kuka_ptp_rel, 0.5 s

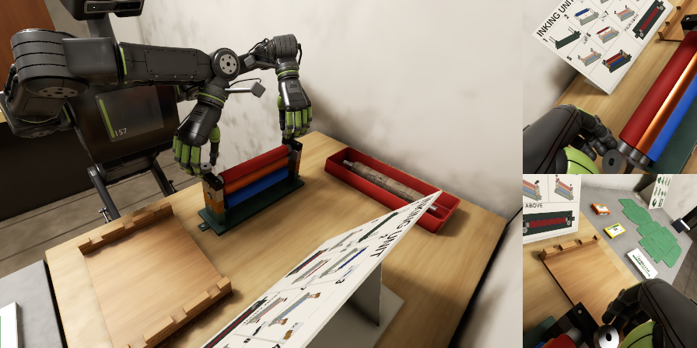R joints 122 -8 -103 76 -75 114 -34, 432 38 982, 0 0 -100, 34 -94 0, 34, tips 15 22 124, 21 71 125, 4 70 125, -13 71 121, -27 73 109. L joints 138 76 -116 115 100 -69 14, 430 308 987, -1 0 -100, -91 42 1, 37, tips 15 -21 125, 21 -72 125, 4 -72 125, -13 -73 122, -27 -75 109. Torso joints 284. Base. Camera 867 -193 1321, -59 55 -60, 67 75 3

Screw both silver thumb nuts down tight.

R: PTP_REL {A1 1.21, A2 13.81, A3 4.12, A4 23.52, A5 -16.69, A6 -19.68, A7 -33.76}
R: GRIP(17.7)
R: SET_thumb({thumb_x -0.1, thumb_y 10.5, thumb_z 0.0})
R: SET_index({index_x 0.0, index_y -9.9, index_z 0.0})
R: SET_middle({middle_x 0.0, middle_y -5.9, middle_z -1.0})
R: SET_ring({ring_x 0.0, ring_y -4.1, ring_z 0.0})
R: SET_little({little_x 0.1, little_y -9.2, little_z 0.0})
L: PTP_REL {A1 1.88, A2 -0.06, A3 -2.54, A4 0.06, A5 0.23, A6 0.82, A7 -0.25}
L: GRIP(36.4)
SET_torso({t1 1.7})
